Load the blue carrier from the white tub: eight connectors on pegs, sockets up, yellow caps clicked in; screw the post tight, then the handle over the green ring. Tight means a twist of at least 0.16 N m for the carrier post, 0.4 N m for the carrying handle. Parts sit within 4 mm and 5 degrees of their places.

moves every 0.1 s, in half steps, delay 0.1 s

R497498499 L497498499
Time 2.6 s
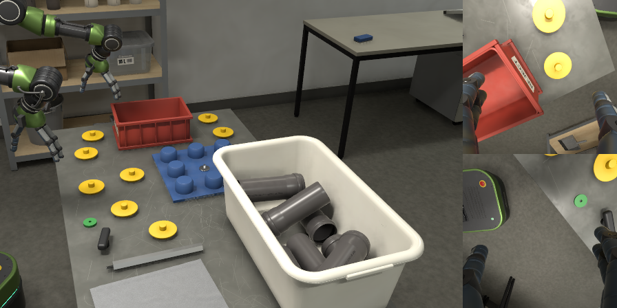C530 R361694585500600500596500473126t500425646i512574647m488574647e295611574 L379703714500600500404500527126t500575645i512426647m488426647e317617689

R498496494499506498500 L497498499499494498500
R502492489499514496500 L498498501499486498500
R505486479495524493500 L499500503499474496500
R510478470494534490500 L502500506497464497500
R510474464491542487500 L502502506496456495500
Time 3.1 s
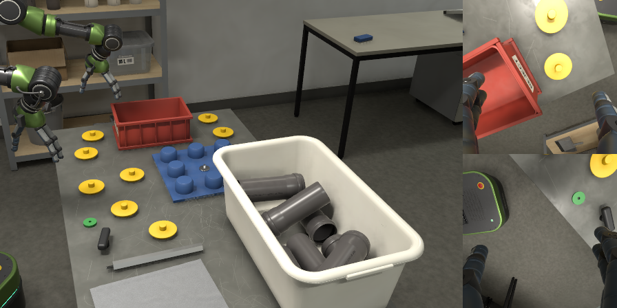C530 R362693583502600498594498465126t500425646i512574647m488574647e293613572 L379703714501600499402501518126t500575645i512426647m488426647e317616691

R510470460492546486500 L503500507494452496500
R508468460492548484500 L502498506494450496500
R508464460492548484500 L503496507494448496500
R506464459492548484500 L502494506495448498500
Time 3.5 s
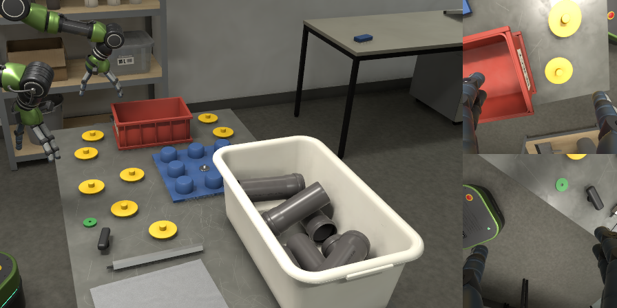C530 R364689578508599493584490446126t500425646i512574647m488574647e289617570 L380704715503600498400503496126t500575645i512426647m488426647e319614694

R504462460492548486500 L502494506495448498500
R504462460492548486500 L502492506495450498500
R501462459492548486500 L504490505493450498500
R499460460492548484500 L502488506494450500500
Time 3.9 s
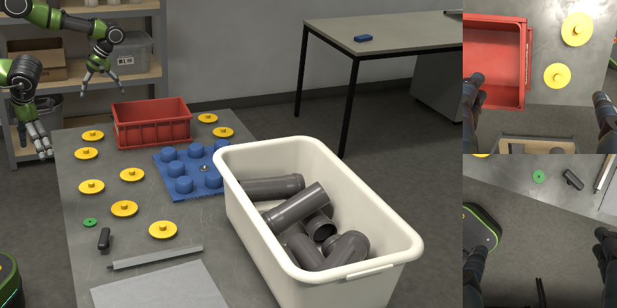C530 R365684571513598486566481427126t500425646i512574647m488574647e283621568 L381703716505600496405504468126t500575645i512426647m488426647e319613697

R498460460494548483500 L502486506494448500500
R498458460494548483500 L502484506494448500500
R496458461494548483500 L500484506492448501500
R496456461494548483500 L502480506492450501500
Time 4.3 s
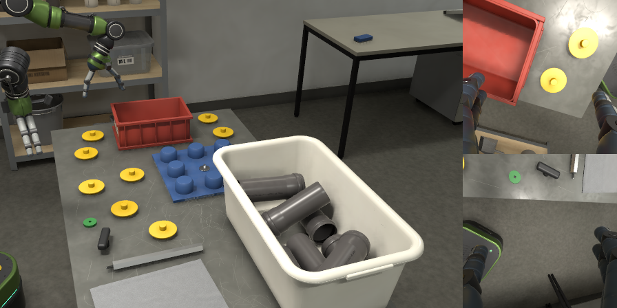C530 R366677565517596478542473413126t500425646i512574647m488574647e277625566 L382702718507600495418502442126t500575645i512426647m488426647e318613700

R494456462494548483500 L501480508491450504500
R494454462494548483500 L501476508491450504500
R493456460494548483500 L501476508491450504500
R493454460494548483500 L499474509491450504500
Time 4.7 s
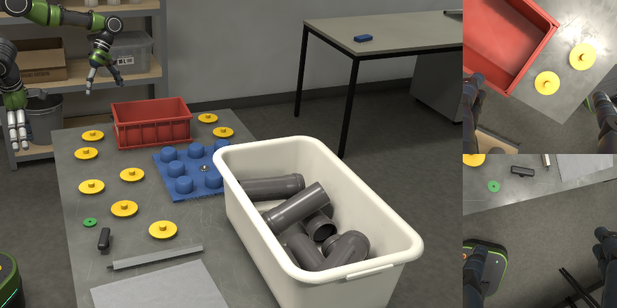C530 R365671559518594470515467407126t500425646i512574647m488574647e273627566 L383699719507599492437498422126t500575645i512426647m488426647e316614702

R491456461495548482500 L499474509489450504500
R489454461495546482500 L499472509489450504500
R489454461495546482500 L500470511490450506500
R489454461495548482500 L500470511490452506500
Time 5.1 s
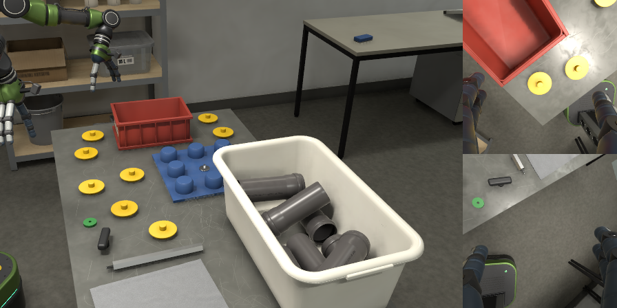C530 R365662552518591462484464408126t500425646i512574647m488574647e268629565 L383695721507599488465491407126t500575645i512426647m488426647e312616704

R489454459495548482500 L500470511488452507500
R489452459495548482500 L500470511487450505500
R487454460495548482500 L500468511487450505500
R487454460495548482500 L498468511487450505500
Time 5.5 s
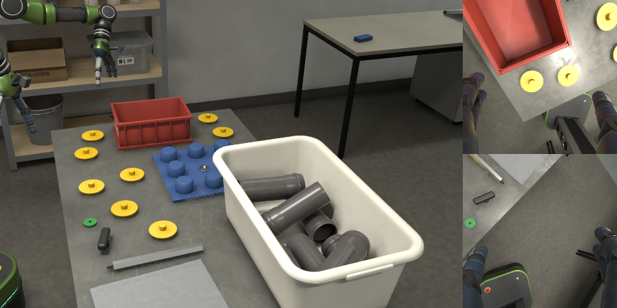C530 R363656546515588456460465415126t500425646i512574647m488574647e267630565 L384691722507598484488485402126t500575645i512426647m488426647e310617705

R485454461495548481500 L498468511488452507500
R485452461497546480500 L498468511488452507500
R485454461497546480500 L500468511488452507500
R484454459497546480500 L500468511487450505500
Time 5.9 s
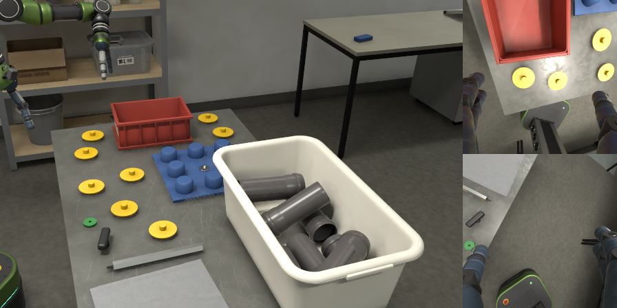C530 R361649540512586451436468430126t500425646i512574647m488574647e265630565 L384686724508598479515478404126t500575645i512426647m488426647e305620705

R484454459497548480500 L498468511485450506500
R482454458497548480500 L499466513485450506500
R482454460497546480500 L498466511485452506500
R482454460497546480500 L499466513485452506500
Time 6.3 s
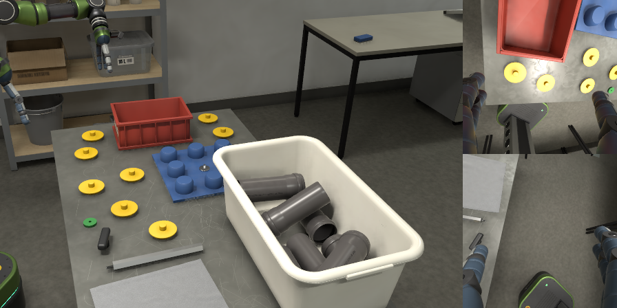C530 R359642534508584447417476449126t500425646i512574647m488574647e264630565 L384681726511596475542472413126t500575645i512426647m488426647e301622705

R482454460497546480500 L498466511485452506500
R482454460497546480500 L498468511485452506500
R480456460497546480500 L497466514485452506500
R482462464497540482500 L496470512487458505500
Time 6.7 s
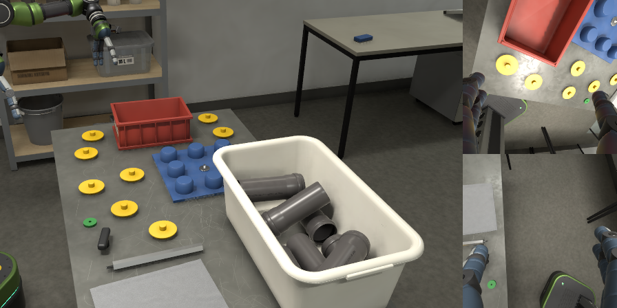C530 R356633527502583444404486476126t500425646i512574647m488574647e265630564 L385676729515594470566467433126t500575645i512426647m488426647e296625703

R484468470498534484500 L497474510488464502500
R488476479498524488500 L498482505492476501500
R492486486
R495494493 L498494501498494501500
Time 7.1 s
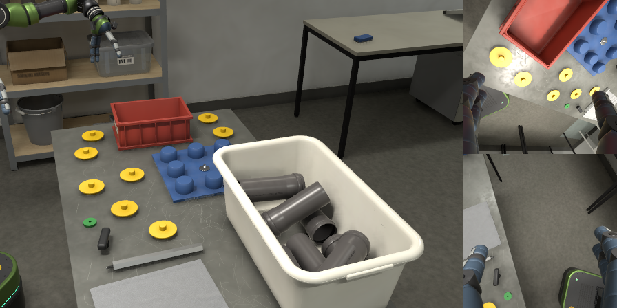C530 R354629522499582443400494494126t500425646i512574647m488574647e266630564 L385672730520592467578465449126t500575645i512426647m488426647e293627702

hold
hold
hold
hold
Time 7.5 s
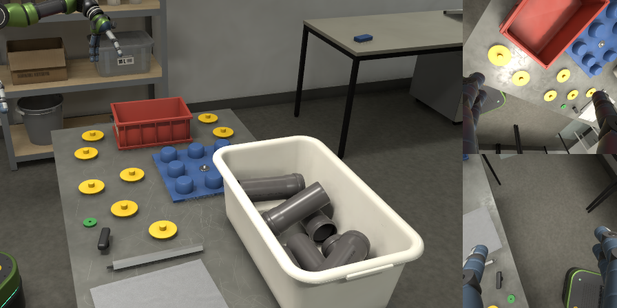C530 R354628522499582443400495495126t500425646i512574647m488574647e266630564 L385672730520592467579465450126t500575645i512426647m488426647e293627702

hold
R495500498 L495496498
L492496497
R495498498
R495498498 L495496498
hold
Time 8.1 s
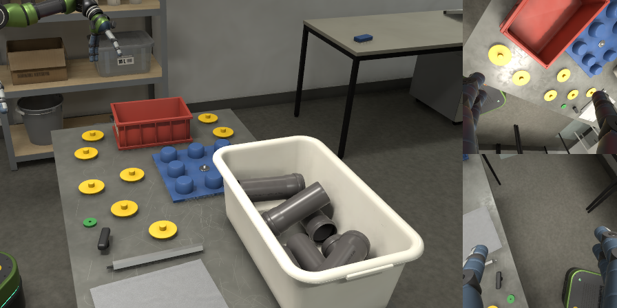C530 R354628522499582443400495495126t500425646i512574647m488574647e266630564 L384671730520592467579465450126t500575645i512426647m488426647e292627702

hold
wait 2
B502499501
B507497504
B512494507
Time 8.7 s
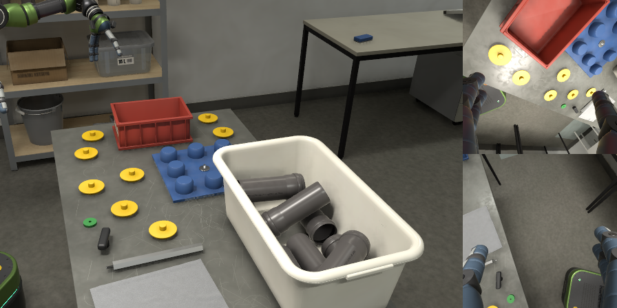C530 R355628522499582442400495494126t500425646i512574647m488574647e267630563 L384671730520592467579465450126t500575645i512426647m488426647e293627702

B517492509
B521490511
B527488514
B531486517
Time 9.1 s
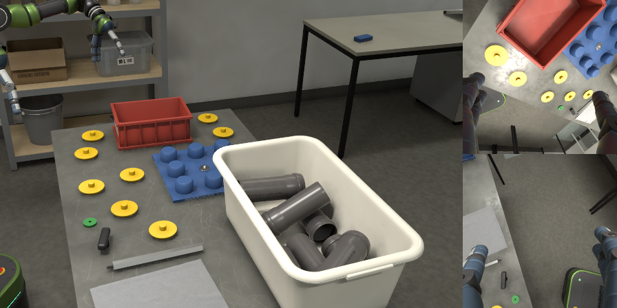C530 R364628520500582443400495492126t500425646i512574647m488574647e273630560 L388671729521592468581465452126t500575645i512426647m488426647e296627699

B536484520
B539482522
B543480524
B547479526
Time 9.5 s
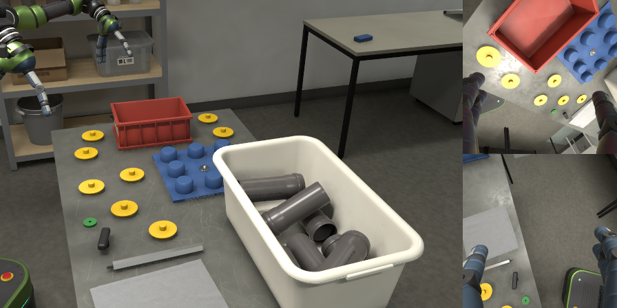C530 R382628518504582443401495486126t500425646i512574647m488574647e289630553 L394671728523592469583465457126t500575645i512426647m488426647e304627693

B551478528
B554477529
B556475531
B559474532
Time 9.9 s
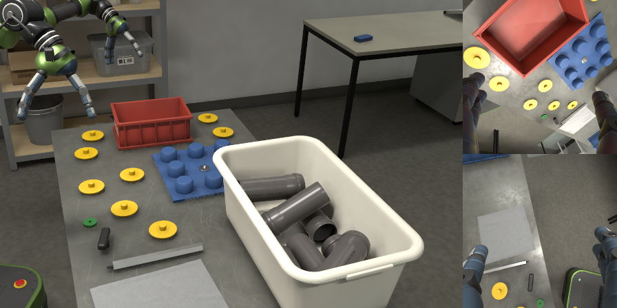C530 R412628516509582443403495477126t500425646i512574647m488574647e319630542 L405671727525592471587465465126t500575645i512426647m488426647e320627683

B561473533
B562473534
B563472535
B564472535
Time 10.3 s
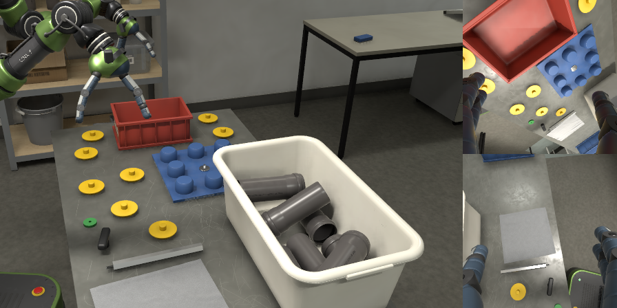C530 R440628517514582444405495469126t500425646i512574647m488574647e340630536 L415671726528592473590465472126t500575645i512426647m488426647e332627676

B564472535
B564472535
B564472535
B563473535
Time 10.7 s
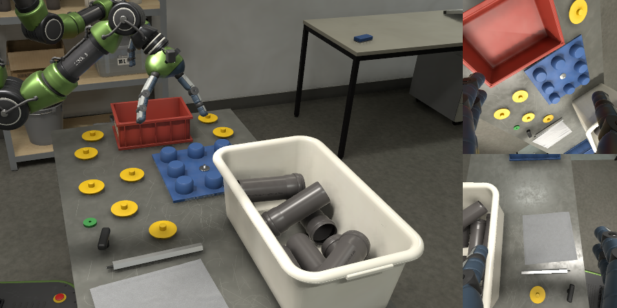C530 R473628521519582446409495460126t500425646i512574647m488574647e372630530 L427671727530592476592465481126t500575645i512426647m488426647e349627669

B562473534
B560474533
B558474531
B555476530
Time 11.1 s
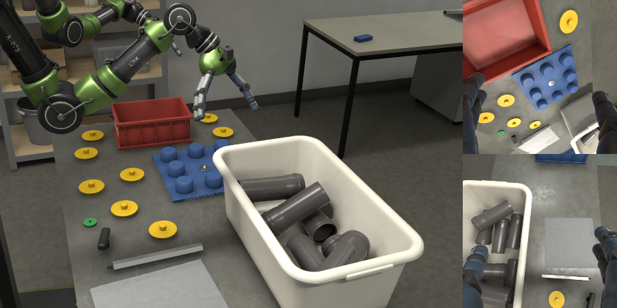C530 R504628529524582448413495451126t500425646i512574647m488574647e402630527 L438671729532592479593465490126t500575645i512426647m488426647e366627663

B552477529
B549478528
B546479525
B542481523
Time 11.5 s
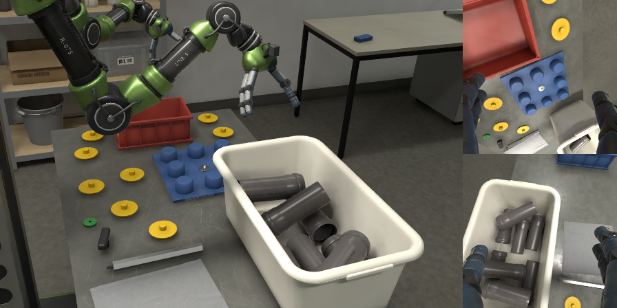C530 R531628538529582450418495443126t500425646i512574647m488574647e434630528 L448671731534592482594465499126t500575645i512426647m488426647e384627659

B538483521
B534485519
B530487516
B525489513
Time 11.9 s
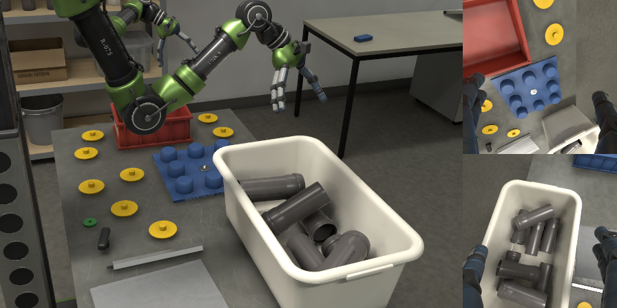C530 R547628544531582452421495439126t500425646i512574647m488574647e448630529 L454671733535592484594465503126t500575645i512426647m488426647e392627658

B520490511
B515493509
B510495506
hold
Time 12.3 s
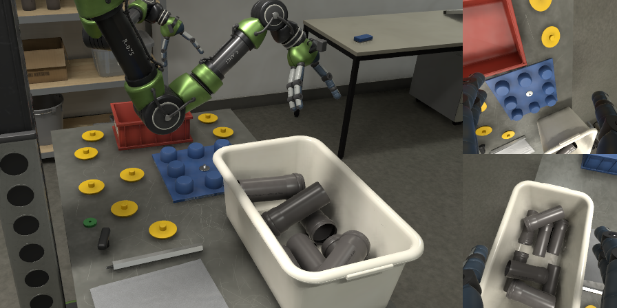C530 R556628548533582453423495437126t500425646i512574647m488574647e459630530 L457671735535592485594465506126t500575645i512426647m488426647e399627658

hold
hold
hold
hold
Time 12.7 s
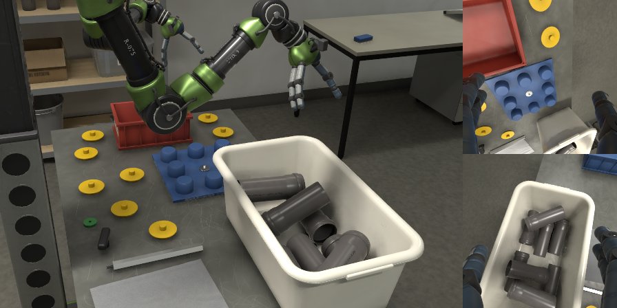C530 R556628548533582453423495437126t500425646i512574647m488574647e460630530 L457671735536592485593465507126t500575645i512426647m488426647e400627658

hold
hold
hold
hold
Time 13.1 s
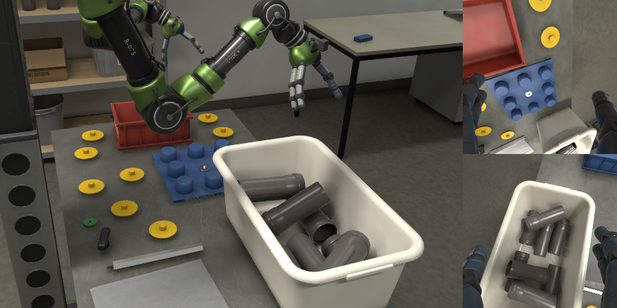C530 R556628549533582453423495437126t500425646i512574647m488574647e460630530 L457671735535592485594465506126t500575645i512426647m488426647e400627658

hold
R497500497
R499508496e503508501 L499508498e501508502
R501524497e503524501 L501522497e501524502
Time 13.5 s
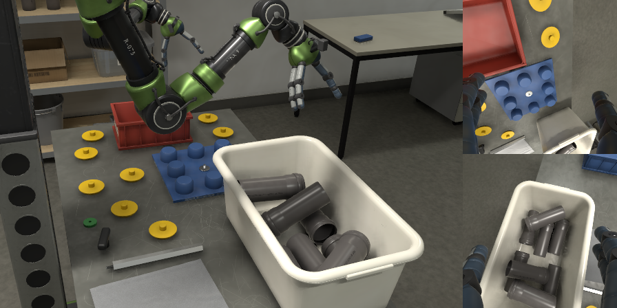C530 R556628549533582453423495437126t500425646i512574647m488574647e460630530 L457671735536592485593465506126t500575645i512426647m488426647e400627658

R500542496e503540501 L501540497e501540502
R499558498e500552500 L499556496e501552502
R499566496e495558498 L499566496e501556502
R497566497e497558499 L497564497e501556502
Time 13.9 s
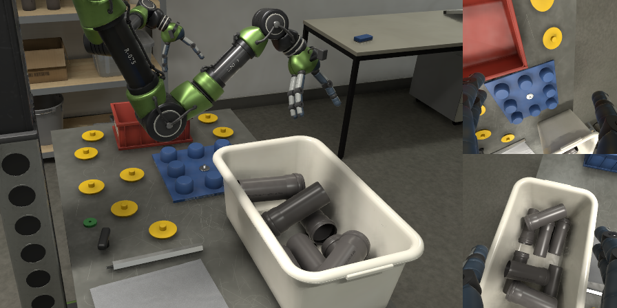C530 R556635549533582453423495437126t500425646i512574647m488574647e460635530 L457678735535592485593465506126t500575645i512426647m488426647e400632658

R497560497e500556500 L499558498e501556502
R499554496e503556501 L499552498e501556502
R499554496e503556501 L499554498e501556502
R499556498e503556501 L499554498e501556502
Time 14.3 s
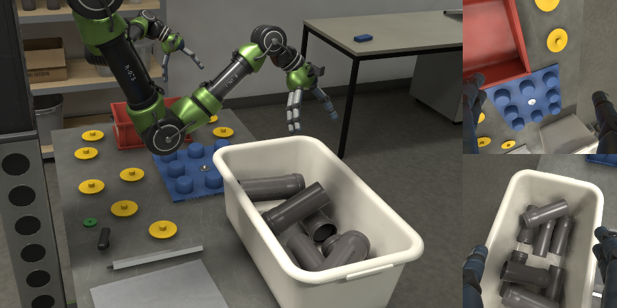C530 R556645549533582453423495437126t500425646i512574647m488574647e459644530 L457688735536592485593465507126t500575645i512426647m488426647e400641658

R499554498e503556501 L499554496e501556502
R499554498e503556501 L499552496e501556502
R499550496e505554502 L499550496e501556502
R499542496e508554503 L499542498e501556502
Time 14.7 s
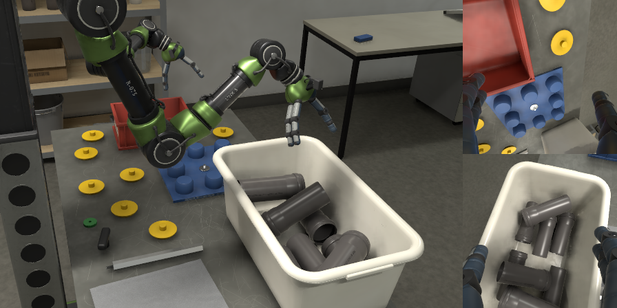C530 R556654549533582453423495437126t500425646i512574647m488574647e460653530 L457697735536592485593465506126t500575645i512426647m488426647e400650658

R499528496e508538503 L499526498e501540502
hold
hold
hold
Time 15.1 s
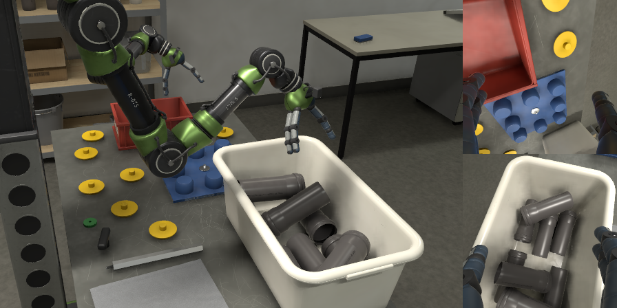C530 R556658549533582453423495437126t500425646i512574647m488574647e460660531 L457701735536592485593465506126t500575645i512426647m488426647e400657658

R492510507501492504500t500501500i500499500m500499500
R488522520502484506500t500510500i500495500m500495500
R481536535504472511500t500505500
R477546545505464513500t500504500i500496500m500496500
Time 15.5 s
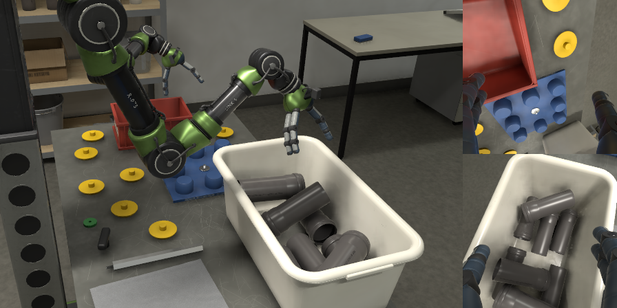C530 R555661551534583456427493432120t500432646i512569647m488569647e459661530 L457702735536592485593465506126t500575645i512426647m488426647e400657658

R471552554506458515500t500503500i500496500m500496500
R468556557508454516500i500496500m500496500
R467558558508454516500t500502500i500499500m500499500
R468558557508454516500t500511502i500492502m500492502
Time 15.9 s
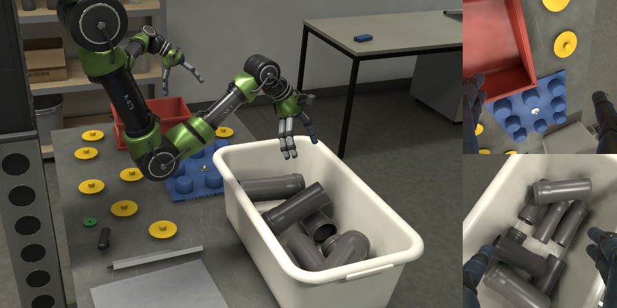C530 R550670561536587467446490416113t500434646i512565647m488565647e455662528 L457702735536592485593465506126t500575645i512426647m488426647e400657658

R467560558508454516500t500502500i500498500m500498500
R467560558508452516500t500510501i500492501m500492501
R467562558508452516500t500498499i500502499m500502499
R466564556508454516500t500495499i500503499m500503499
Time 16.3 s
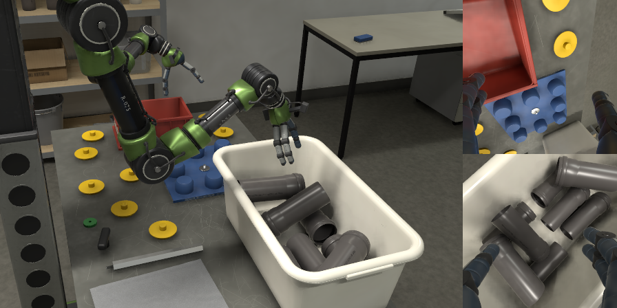C530 R545680571535591479471490405101t500442647i512560648m488560648e452663527 L457702735536592485593465506126t500575645i512426647m488426647e400657658

R466564556510454515500
R467564553510456515500
R470558546509462513500
R476548537506470510500
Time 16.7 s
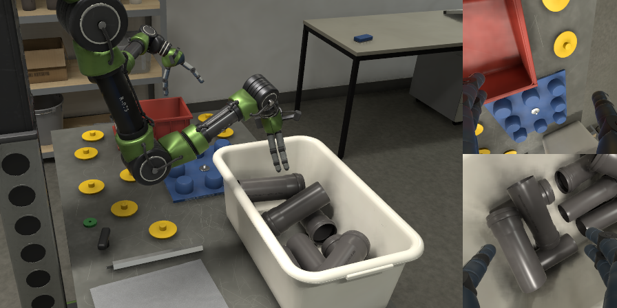C530 R541689579531594490492492401111t500435646i512564647m488564647e451664527 L457702735536592485593465506126t500575645i512426647m488426647e400657658

R485530523505480507500
hold
R496504501
hold
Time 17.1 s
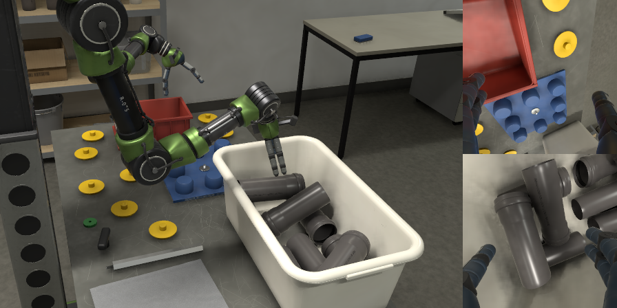C530 R538694583528596496504494400111t500435646i512564647m488564647e451664527 L457702735536592485593465506126t500575645i512426647m488426647e400657658

hold
R495518508503492503500t500504500i500496500m500496500
R488542520504484505500
R483574534507472508500i500496500m500496500
R480596542508466510500i500499500m500499500
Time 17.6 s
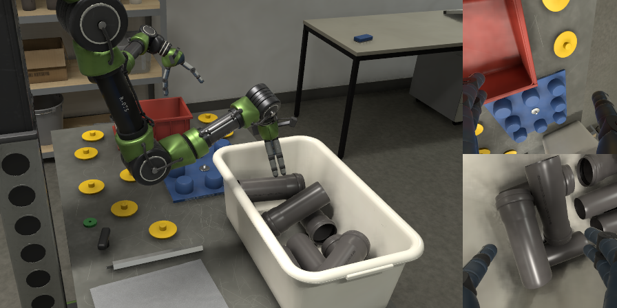C530 R538696585527596498507496400106t500438646i512561647m488561647e451664527 L457702735536592485593465506126t500575645i512426647m488426647e400657658

R487606539507470508500t500510501i500492501m500492501
R497602527t500502500i500498500m500498500
R508588514503490503500t500511501i500491501m500491501
R510572505t500496499i500503499m500503499
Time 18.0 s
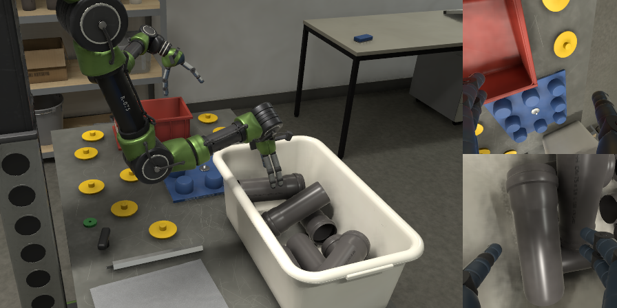C530 R536712591523597505523499403095t500444647i512556647m488556647e452663528 L457702735536592485593465506126t500575645i512426647m488426647e400657658

R511558502i500503499m500503499
R509546501
R506530500
hold
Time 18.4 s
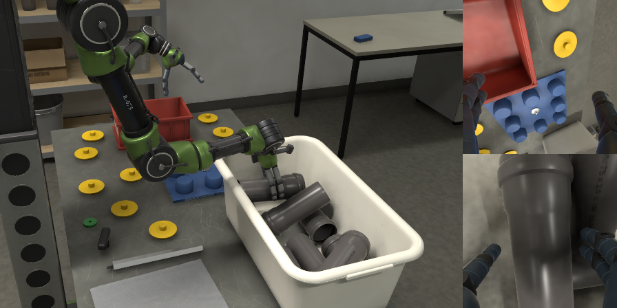C530 R537723592522597506525500403099t500441646i512558647m488558647e455662529 L457702735536592485593465506126t500575645i512426647m488426647e400657658

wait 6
R499498498
hold
hold
Rt500508500i500491500m500491500
Rt500512500i500487500m500487500
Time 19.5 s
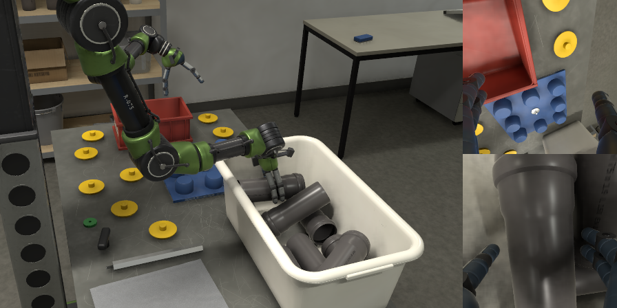C530 R538725592522597506525500403101t500440646i512558646m488558646e455662529 L457702735536592485593465506126t500575645i512426647m488426647e400657658

Ri500487500m500487500
Rt500511500i500488500m500488500
Rt500512500i500488500m500488500
Rt500512500i500488500m500488500
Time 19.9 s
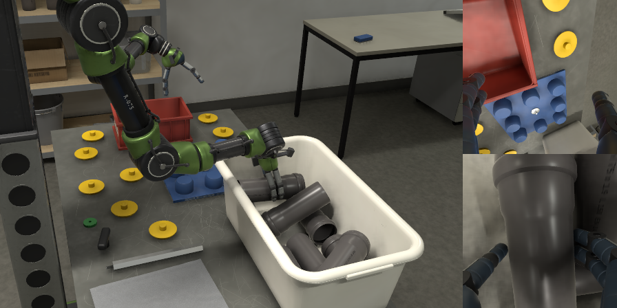C530 R538725592522597506525500403075t500452646i512545646m488545646e455662529 L457702735536592485593465506126t500575645i512426647m488426647e400657658

Rt500504500i500497500m500497500
Rt500515498i500489499m500489499
Rt500526495i500481497m500481497
Rt500529493i500478496m500478496
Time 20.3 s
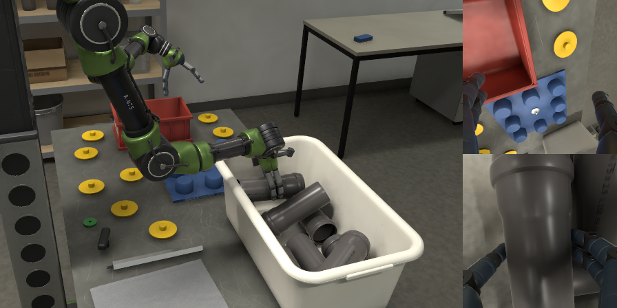C530 R538725592522597506525500403069t500456646i512542647m488542647e455662529 L457702735536592485593465506126t500575645i512426647m488426647e400657658

Rt500529494i500476496m500476496
Ri500475496m500475496
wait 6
R499488498
R497468499
R497450499
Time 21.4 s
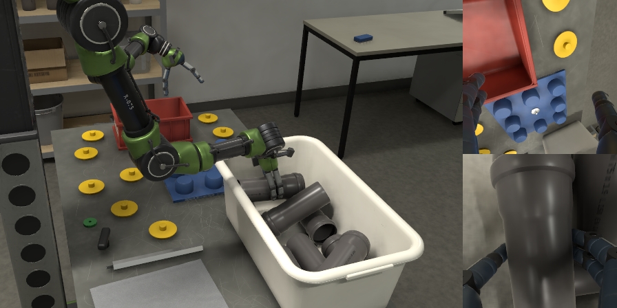C530 R538725592522597506525500403067t500457645i512542647m488542647e455662529 L457702735536592485593465506126t500575645i512426647m488426647e400657658

R497440497
R499448496
R499466496
hold
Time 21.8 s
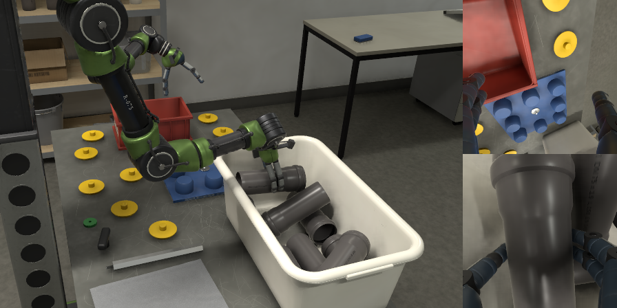C530 R538716592522597506525500403067t500457645i512542647m488542647e455662529 L457702735536592485593465506126t500575645i512426647m488426647e400657658

hold
R499496498
hold
R499494498499500498500 L500496496t500496500i500504500m500504500
R499480496502494493500 L514486482496506500500t500488500i500512500m500512500
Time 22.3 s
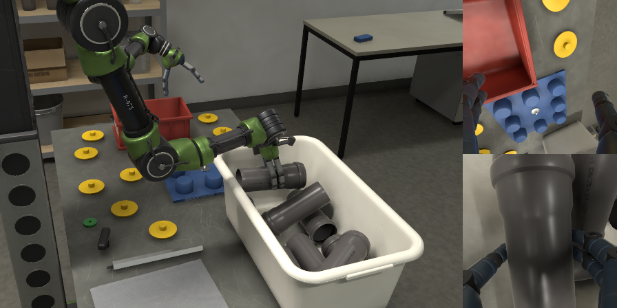C530 R538715592522597506525500403067t500457645i512542647m488542647e455662529 L457702735536592485593465506126t500575645i512426647m488426647e400657658

R500462494503488486500 L535472463492512501500t500488500i500512500m500512500
R498438490506480476500 L558454439485522501500t500497501i500502501m500502501
R496418491507472469500 L577442421483526500500t500488502i500509502m500509502
R492408495508468465500 L586434411479530502500t500498500i500502500m500502500
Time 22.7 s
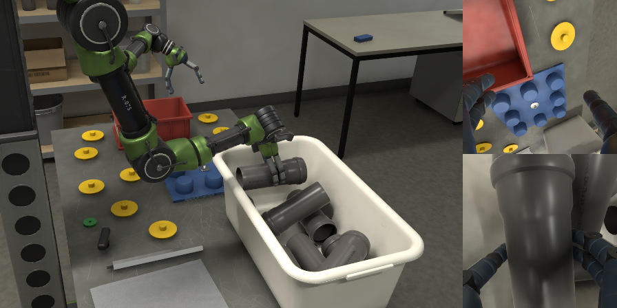C530 R538709592530595509531500405067t500457645i512542647m488542647e451663527 L463698729534592478594466502113t500565646i512435647m488435647e403657658

R485406506507466463500 L590430405478532500500t500486501i500512501m500512501
R479410517507466463500 L590426401479532502500t500479501i500516501m500516501
R473414530507466463500 L587426398479532502500t500500499i500499499m500499499
R468418538505466464500 L585424397479532502500t500510498i500493498m500493498
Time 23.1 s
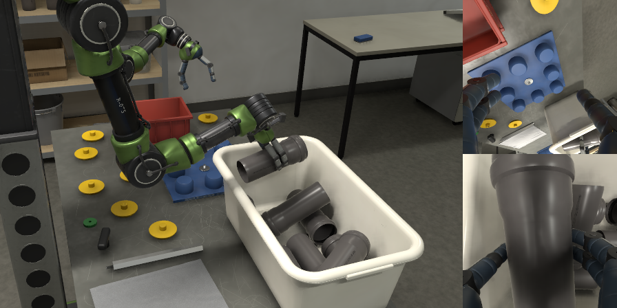C530 R536694594545587520548495412067t500457645i512542647m488542647e446665524 L477687714528589463593466489081t500548648i512449649m488449649e410655659

R466420545507466463500 L584424395479532502500
R464424550507466463500 L581424394479532502500
R460428552507464463500 L579422394479532502500
R458430557507464463500 L577422393480530503500
